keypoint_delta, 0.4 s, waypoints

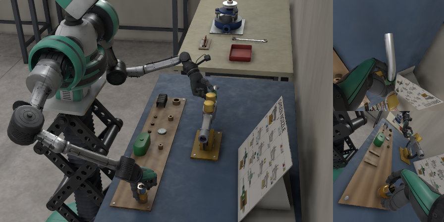R -122 1121 1265, 2 100 3, 45 -3 89, 48, tips 15 16 124, 24 78 125, 6 78 125, -10 40 66, -21 39 59. L 171 1040 1806, 45 -4 -89, -10 -99 0, 24, tips 16 -26 124, 24 -65 125, 7 -66 125, -10 -42 56, -22 -41 51. Base. Camera 1969, -2 53 85, 100 3 0

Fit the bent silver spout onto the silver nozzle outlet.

R500500500t500500500i500500500m500500500r500500500l500500500 L499500496502515501499486501t503462483i497521492m498520491r500500500l501501501 B500500500
